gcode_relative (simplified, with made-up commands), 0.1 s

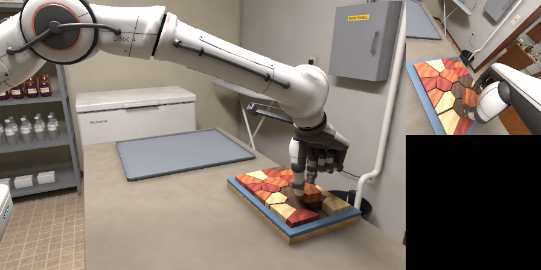R 866 -65 927, -1 -1 -100, 87 48 -1, 31, tips 22 31 176, 22 103 178, 9 63 92, -14 60 82, -31 59 74. Base. Camera 390 -578 1283, 35 88 -32, 93 -37 -2

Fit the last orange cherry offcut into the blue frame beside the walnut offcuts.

G91 G1 X1.7 Y-7.7 Z-1.4 A0.1 B-0.1 C1.5 S15.2
